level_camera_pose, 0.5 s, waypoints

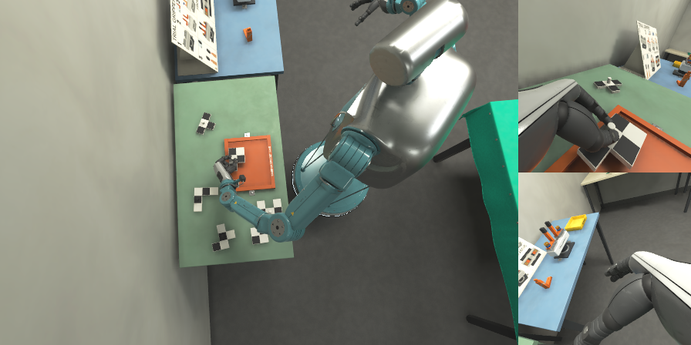R 368 1153 902, -77 59 -22, 1 35 94, 96, tips 15 -12 123, 21 106 124, 4 106 125. L -132 1348 363, 39 61 69, 87 0 -49, 3, tips 15 -32 124, 16 -56 125, 7 -44 66. Base. Camera 1399, -1 98 22, 100 1 0
R592788476423559478501535594096t500500500i500500500m500500500 L467837341539561569587500451003t500500500i500500500m500500500 B500500500

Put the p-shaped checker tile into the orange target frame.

L467838340539561569588499452000t501495499i501505499
